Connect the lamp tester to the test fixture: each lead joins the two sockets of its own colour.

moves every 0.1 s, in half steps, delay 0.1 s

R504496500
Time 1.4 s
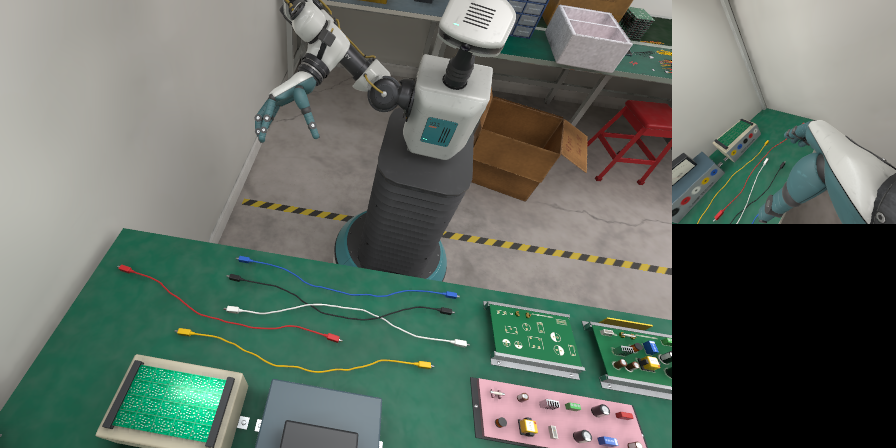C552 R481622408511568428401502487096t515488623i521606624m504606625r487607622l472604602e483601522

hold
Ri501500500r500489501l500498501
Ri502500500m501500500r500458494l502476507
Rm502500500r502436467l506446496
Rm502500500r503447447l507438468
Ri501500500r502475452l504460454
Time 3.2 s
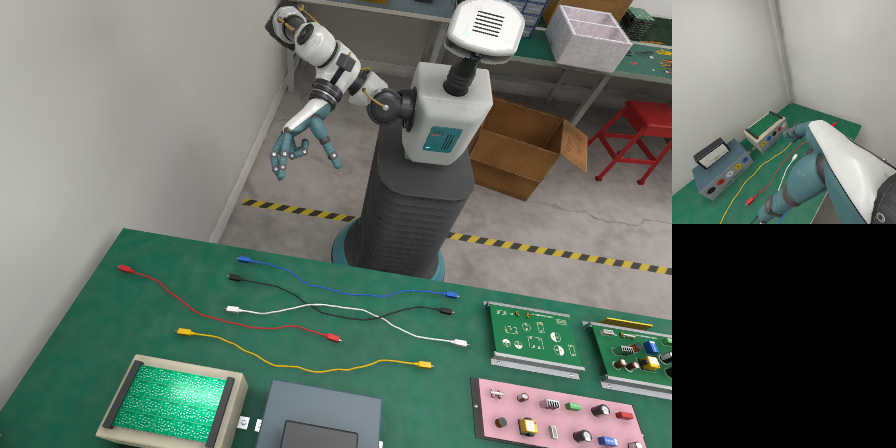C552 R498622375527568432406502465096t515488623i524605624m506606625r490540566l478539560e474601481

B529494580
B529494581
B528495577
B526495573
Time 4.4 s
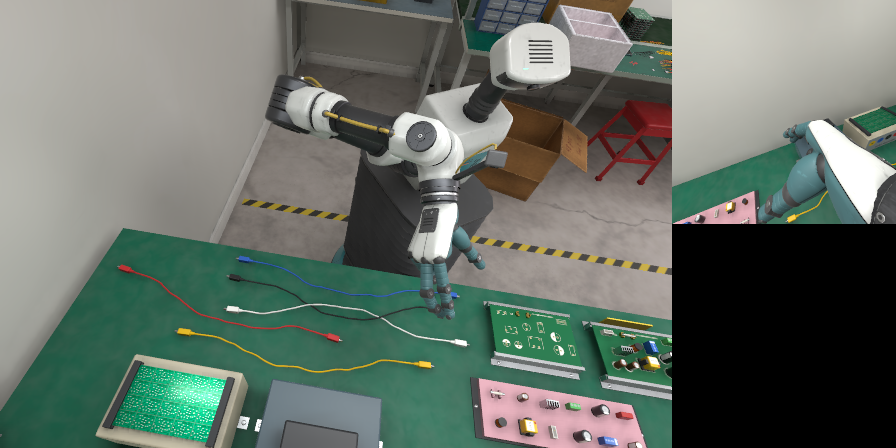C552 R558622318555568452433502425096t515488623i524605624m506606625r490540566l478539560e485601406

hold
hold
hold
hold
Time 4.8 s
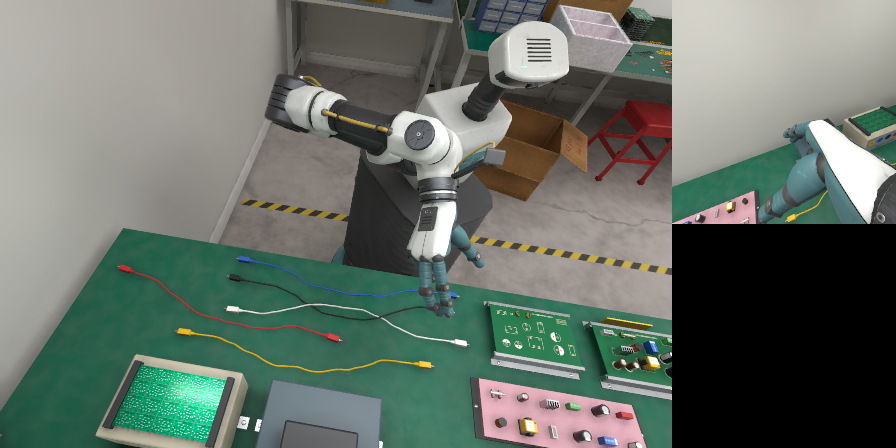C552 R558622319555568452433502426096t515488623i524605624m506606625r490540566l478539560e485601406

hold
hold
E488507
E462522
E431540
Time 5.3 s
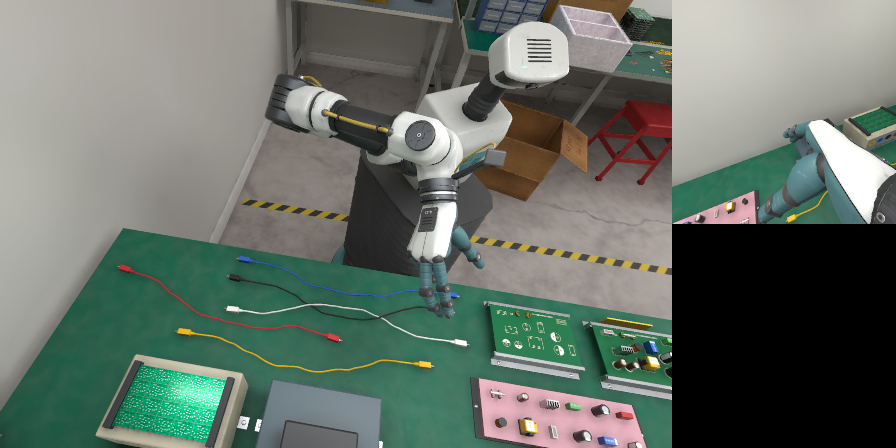C552 R558622319555568452433502426096t515488623i524605624m506606625r490540566l478539560e485601406

E412552
E414551
E438537
hold
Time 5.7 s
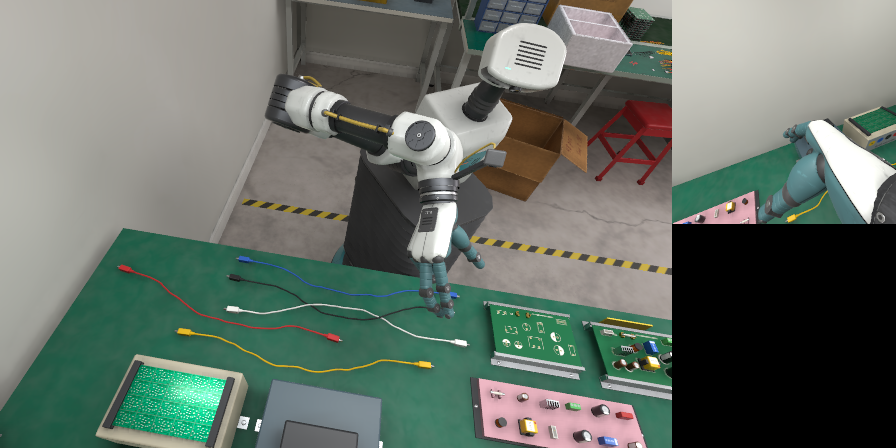C552 R558622319555568452433502426096t515488623i524605624m506606625r490540566l478539560e485601406

hold
hold
hold
hold
hold
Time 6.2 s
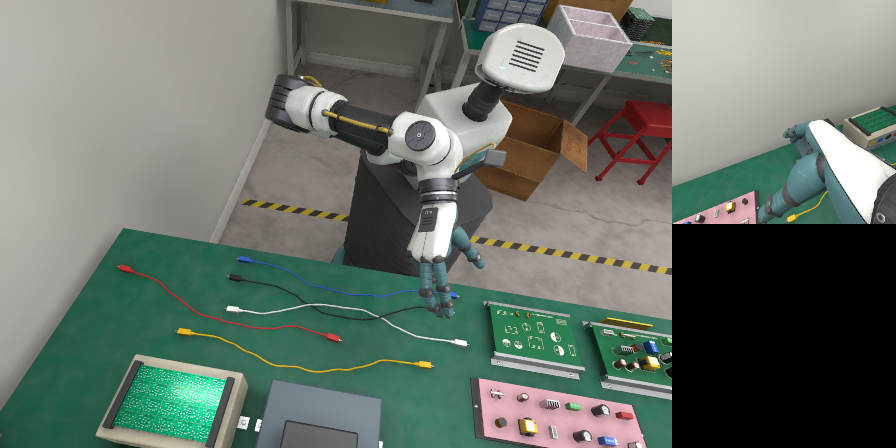C552 R558622319555568452433502426096t515488623i524605624m506606625r490540566l478539560e485601406

hold
R503492504
R503482504e496494499
R501470506e496478501
R501458506e494460503
R501452506498500500500e497446507
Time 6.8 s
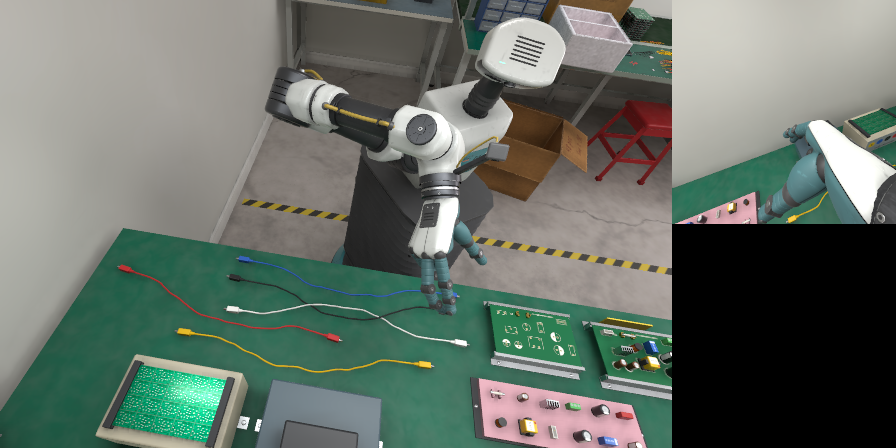C552 R557618319556568452433502425096t515488623i524605624m506606625r490540566l478539560e485595408

R503442504e502434510
R503436504e506428513
R502442502e504434510
R502446502e501440506
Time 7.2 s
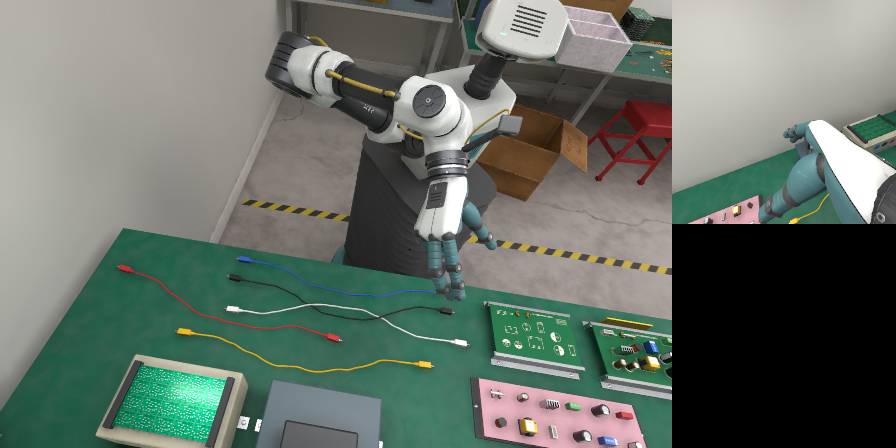C552 R557606319555568451433501425096t515488623i524605624m506606625r490540566l478539560e487580412

R502450502e501444504
R502452502e501446504
R504454501e500448502
R504454501e500448502
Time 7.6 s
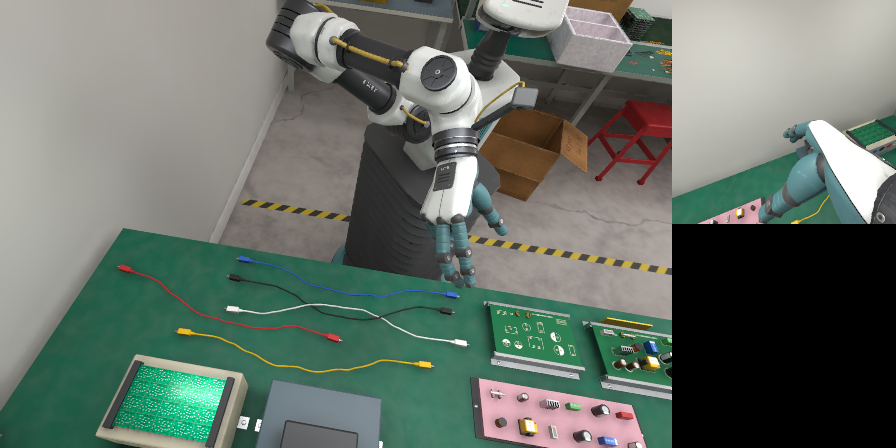C552 R557598319556568452433501425096t515488623i524605624m506606625r490540566l478539560e488568413

R504454501e498448502
R502454502e498450500
R502450500e500448500
R502452500e500448500
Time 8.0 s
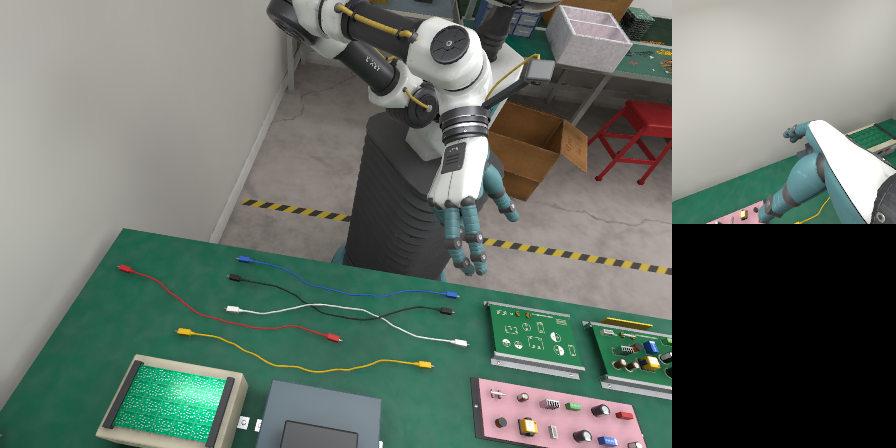C552 R557588319556568452433501425096t515488623i524605624m506606625r490540566l478539560e489556415

R504452501e500448500
R504452501e500448500
R504450499e500448500
R504452499e498452498
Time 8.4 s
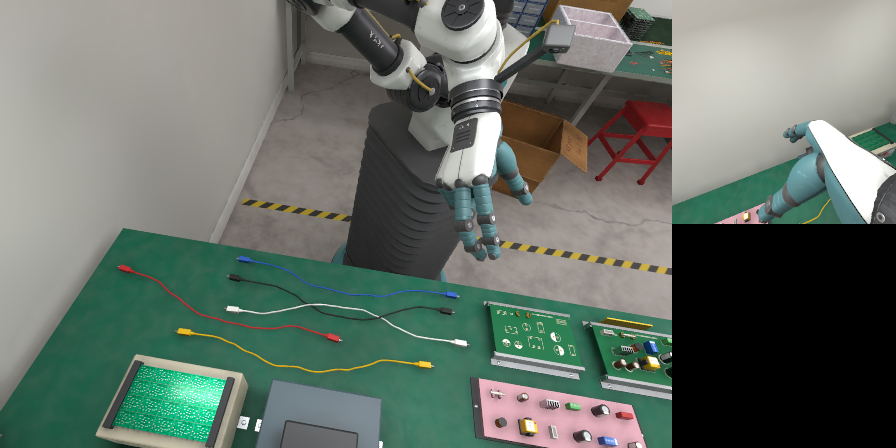C552 R557580319555568452433501425096t515488623i524605624m506606625r490540566l478539560e490544415

R504450499e500452498
R504450499502500500500e498452498
R504452499e498452498
R504454501e497454496
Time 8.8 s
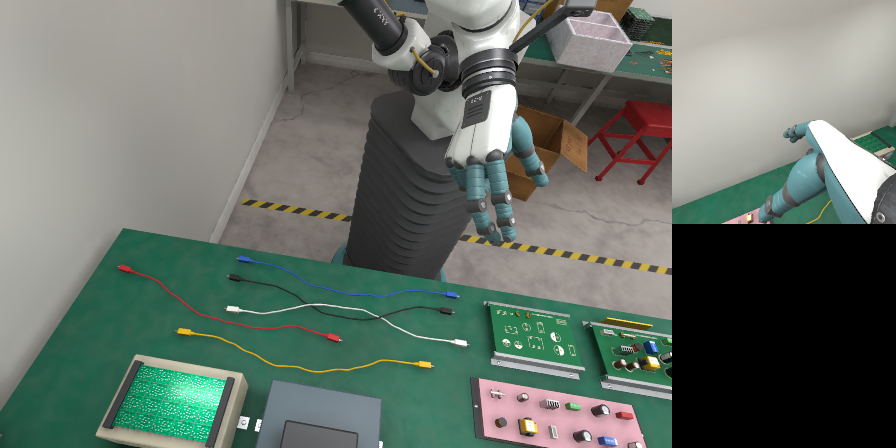C552 R557570319556568452433502425096t515488623i524605624m506606625r490540566l478539560e492533416

R504456501e495456497
R504456499e495456497
R504462499e495460493
R504470499e493468493
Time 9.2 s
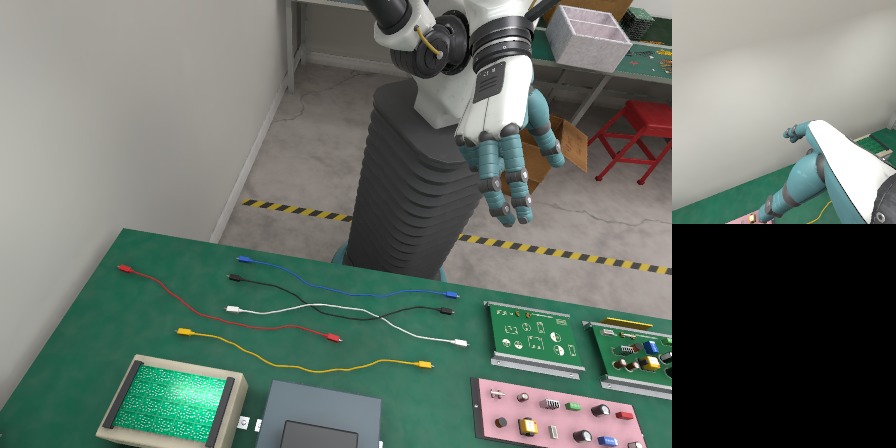C552 R558563319556568452433502425096t515488623i524605624m506606625r490540566l478539560e492523416

R504480499e493482493
hold
hold
hold
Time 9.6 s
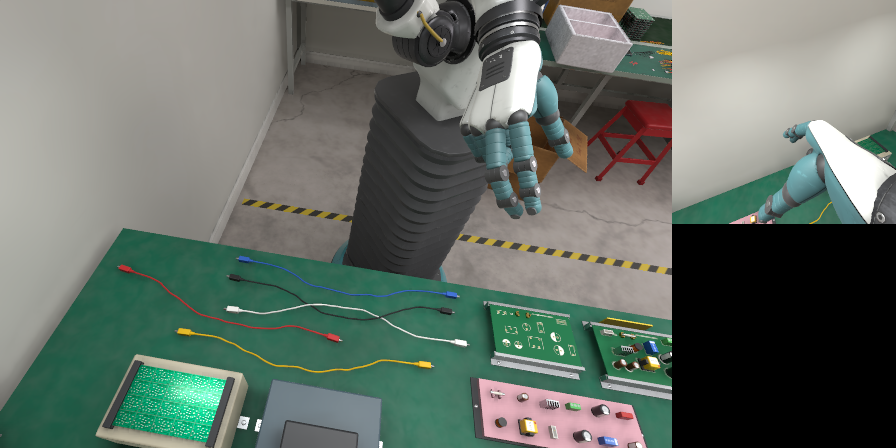C552 R558561319556568452433502425096t515488623i524605624m506606625r490540566l478539560e492520415

hold
R502494502
hold
R504496501
R508498501502500498500
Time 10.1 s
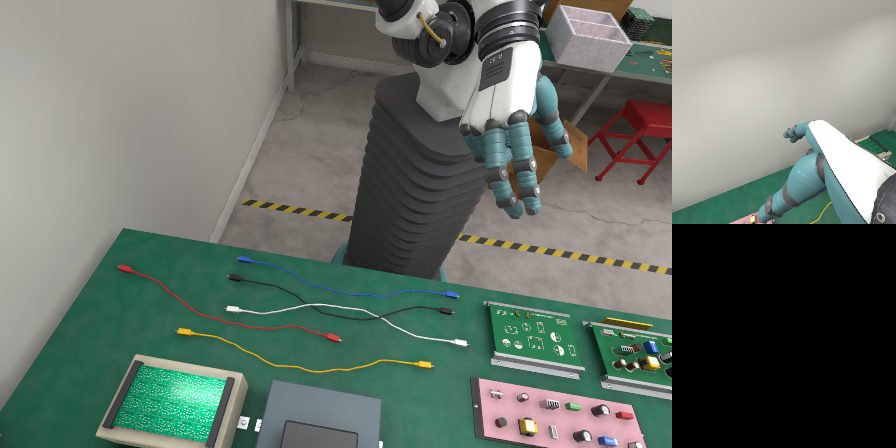C552 R557561319556568452433502425096t515488623i524605624m506606625r490540566l478539560e492520415

R514500502501498494500
R521502503502496487500
R527504503503492481500
R535506504504492475500
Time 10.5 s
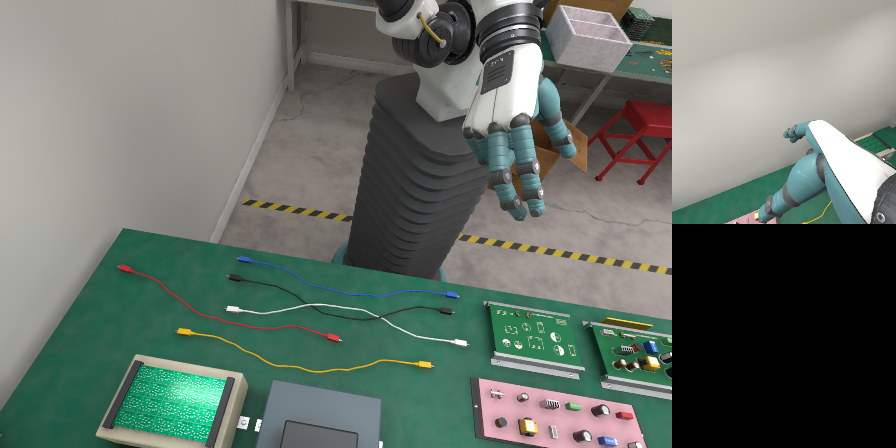C552 R560561319560565454435506424096t515488623i524605624m506606625r490540566l478539560e491521414

R539506505505490471500
R548506508508490464500
R553502511509488458500
R555498513510488454500
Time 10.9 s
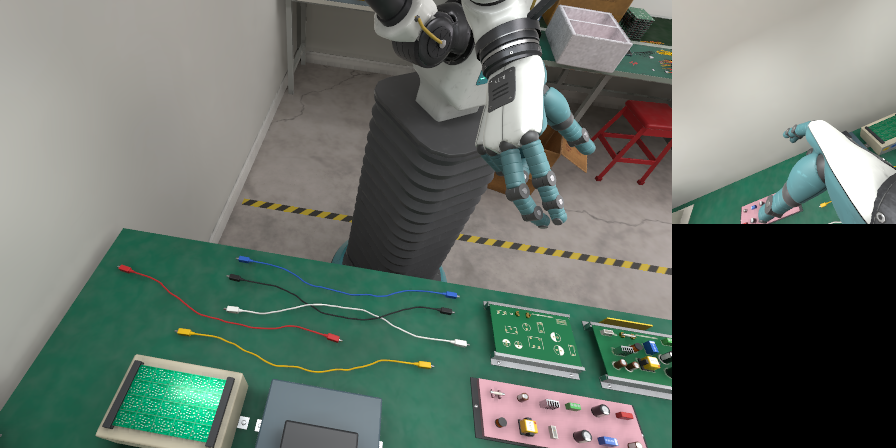C552 R568563320576552460443522421096t515488623i524605624m506606625r490540566l478539560e488527410

R557494514511486447500
R558488516512486443500
R558482518515486436500
R554474521517486432500
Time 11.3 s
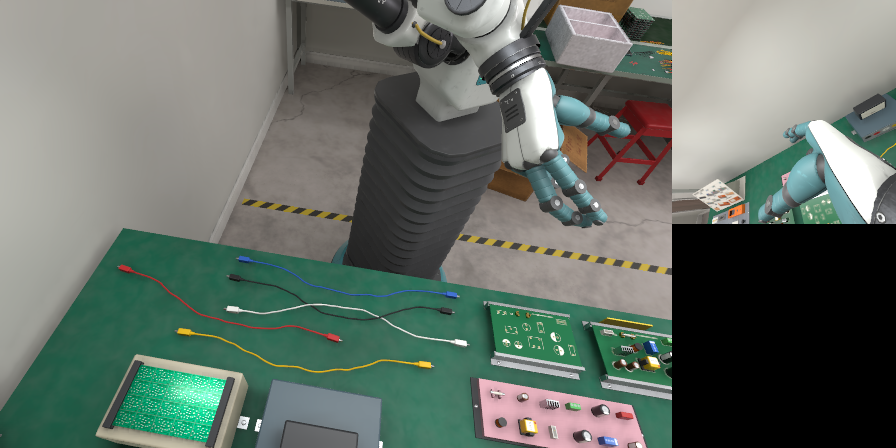C552 R580560323593523471463545419096t515488623i524605624m506606625r490540566l478539560e483537405

R548466520520486428500
R540458521521486423500
R529450517525488421500
R517446515526488418500
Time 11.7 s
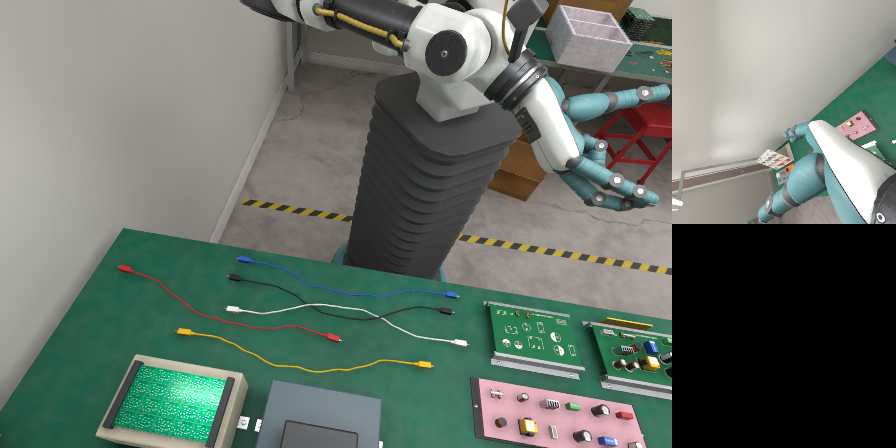C552 R588552327595478479498565424096t515488623i524605624m506606625r490540566l478539560e479552399

R504444510530488414500
R489444504531490409500
R471448497535490407500
R456454491536490402500e504628479
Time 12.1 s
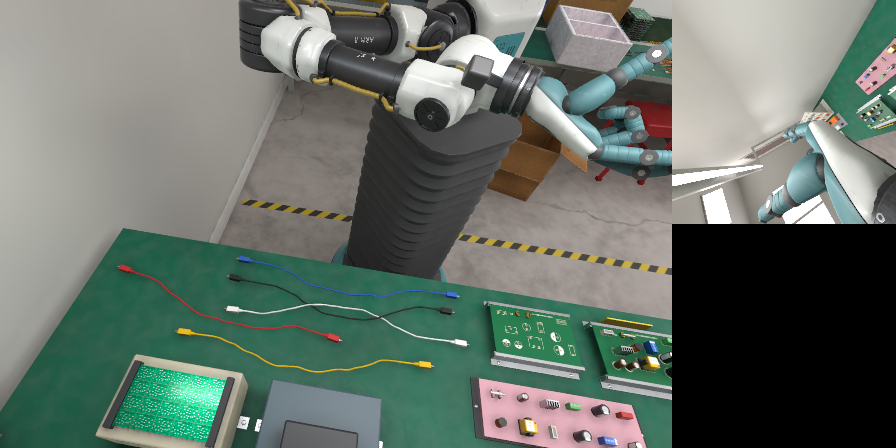C552 R586540328569432477543565438096t515488623i524605624m506606625r490540566l478539560e477571394

R440464484536492402500
R427476476538494400500e521622490
R418494470540494400500e527626493
R409514465539496398500e534624498
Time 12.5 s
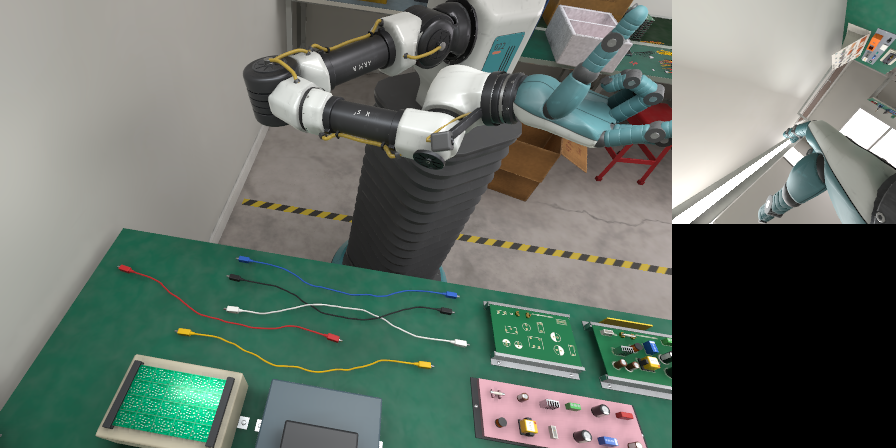C552 R570533324516410460582535454096t515488623i524605624m506606625r490540566l478539560e480594392

R402536462541498397500e541620505
R404558462541500399500e546612510
R407580465541502399500
R412600471542506401500
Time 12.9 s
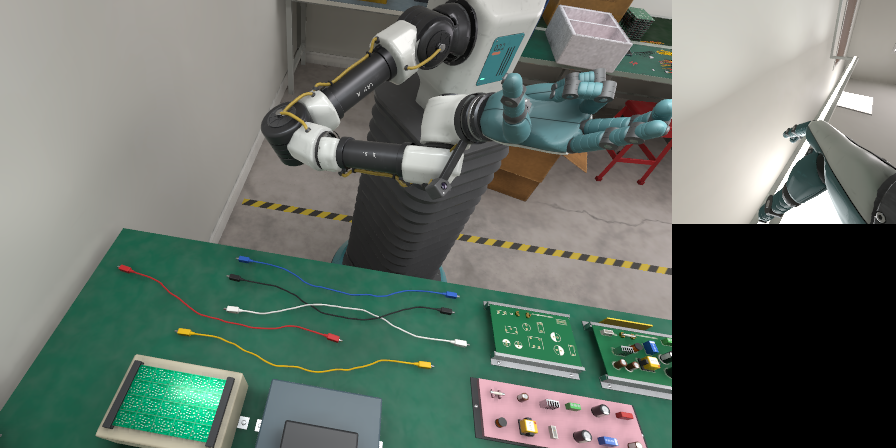C552 R548543317459433438589485458096t515488623i524605624m506606625r490540566l478539560e489616393

R419620477542508401500
R433634485543510405500
R446646493540512404500
R464646502535510399500
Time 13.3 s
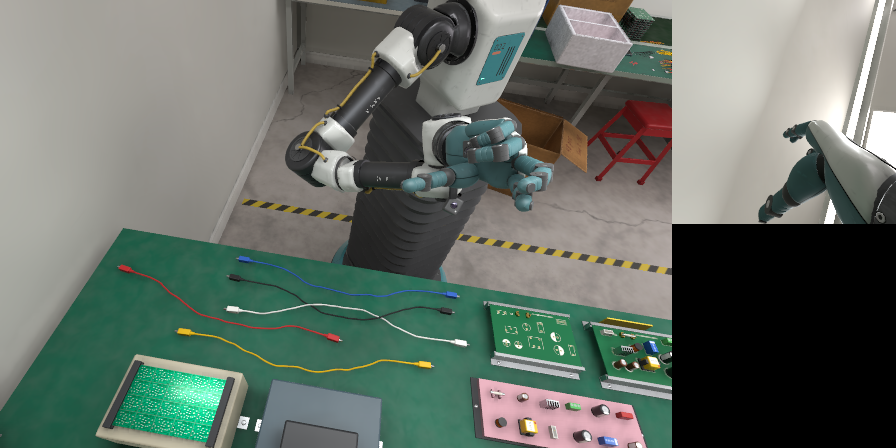C552 R531569312429490430562445445096t515488623i524605624m506606625r490540566l478539560e501634398

R483620507523508401500
R495594507512508407500
R503580506506508416500
R510592498509508421500
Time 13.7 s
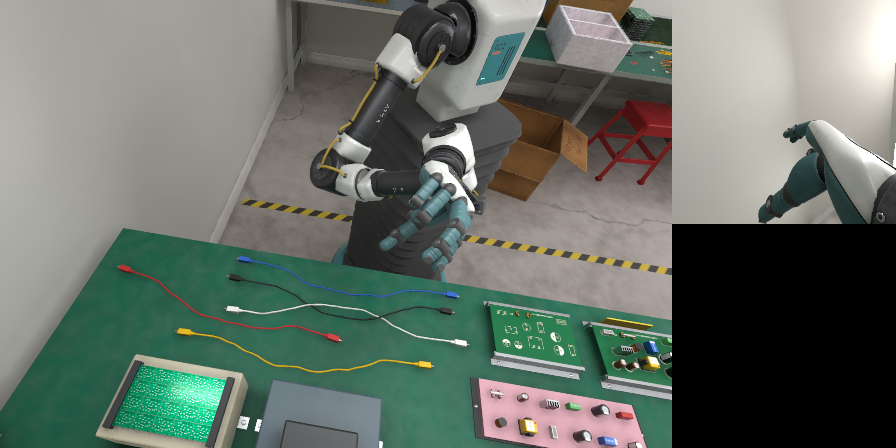C552 R527595313437544435516426435096t515488623i524605624m506606625r490540566l478539560e512644402

R523624492521506421500
R540662485536502425500
R556680486546494435500
R568678492546486451500
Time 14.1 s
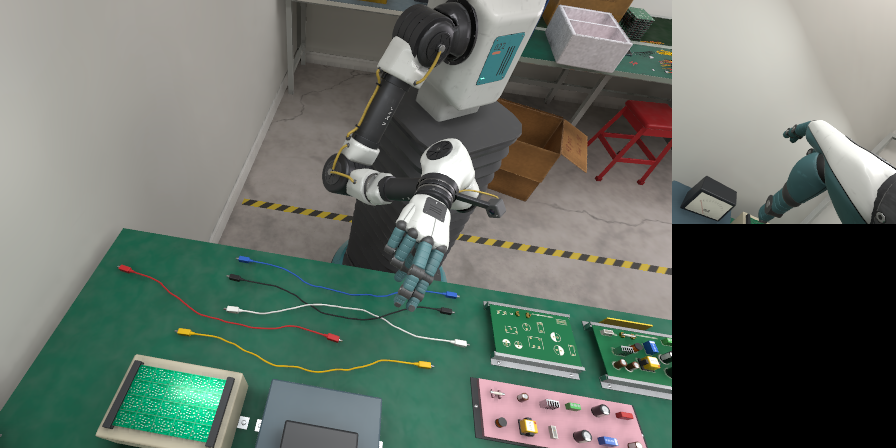C552 R533623312468578447477439424096t515488623i524605624m506606625r490540566l478539560e520650408

R575662499540478461500
R580646504531472466500
R579624509523470468500
R571604514517474471500
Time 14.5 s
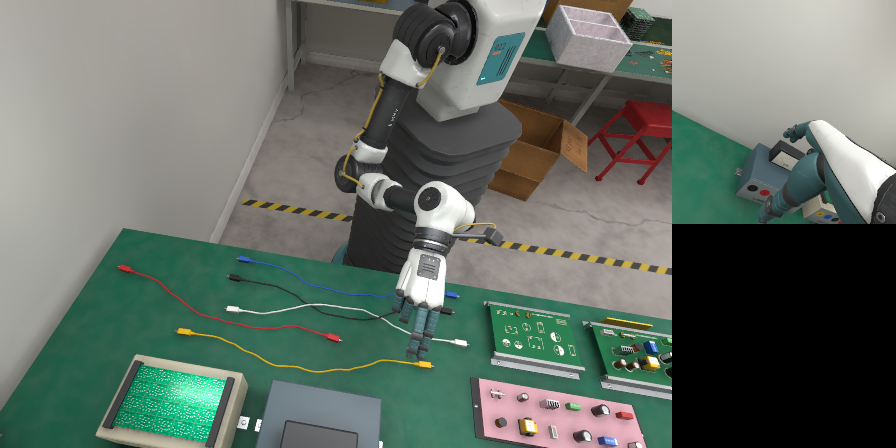C552 R549655312498594466476466409096t515488623i524605624m506606625r490540566l478539560e526654417

R564586517514478473500
R558574518512482474500
R550560518508486476500
R544552519508488478500
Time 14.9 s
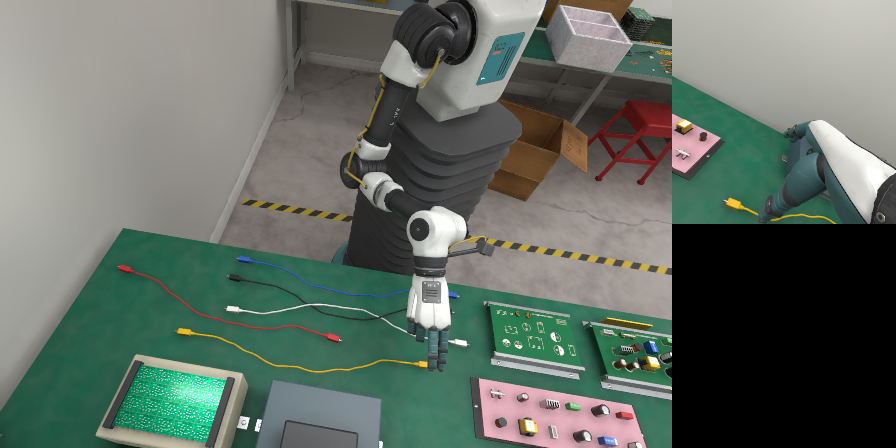C552 R562672315520595476484479404096t515488623i524605624m506606625r490540566l478539560e529656422

R535542516507492483500
R529530515506494487500
R520522511502496489500
R514512508
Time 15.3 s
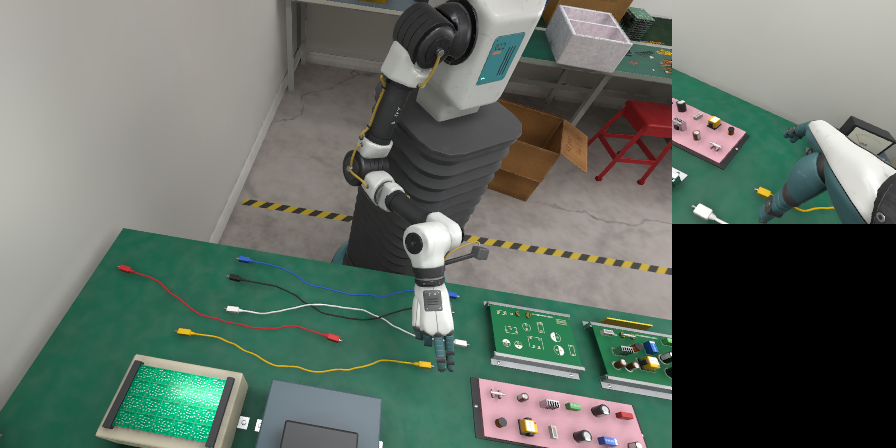C552 R569680318532593481487484402096t515488623i524605624m506606625r490540566l478539560e530657425

hold
hold
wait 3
R502494502
R504494501
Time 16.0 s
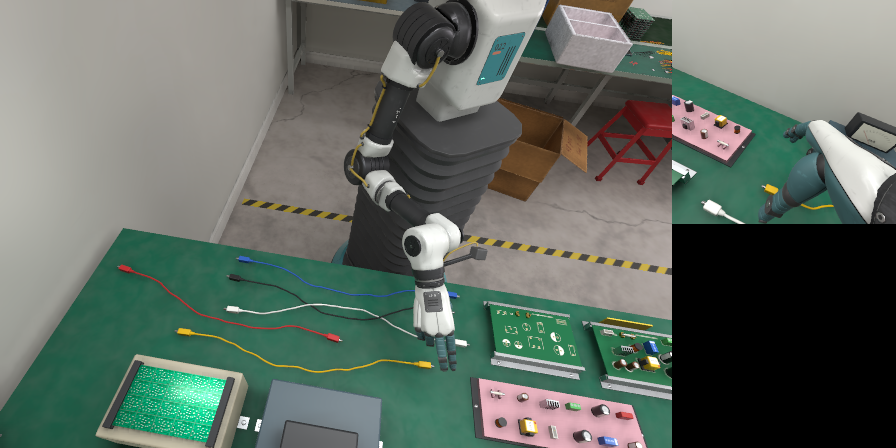C552 R570682318533592481488484402096t515488623i524605624m506606625r490540566l478539560e531657426

R504496501502500500500
hold
hold
R487514494505500505500t500502501i500497501m500498500
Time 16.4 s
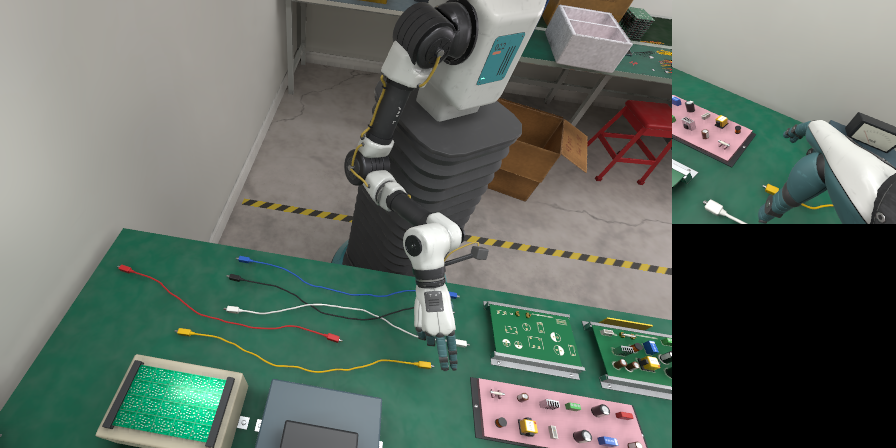C552 R570681318534592482488485402096t515488623i524605624m506606625r490540566l478539560e531657426

R474534488512500510500t500512501i500485501m500488500
R460566481517500513500t500511501
R458588479519502515500t500514501i500489500m500488500
R467588483517502515500t500512500i500490500m500488500
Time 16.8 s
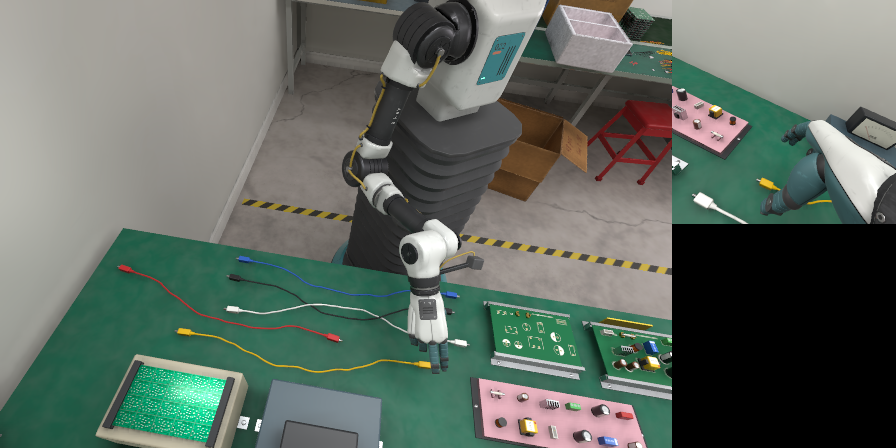C552 R564690316528595490488493401080t515498624i524591626m506596625r490540566l478539560e529656421

R482568489514500512500t500512500i500489500m500488500
R493536497507500507500t500512500i500489500m500488500
Rt500511500i500489500m500488500
R500498502t500510500i500488500m500488500
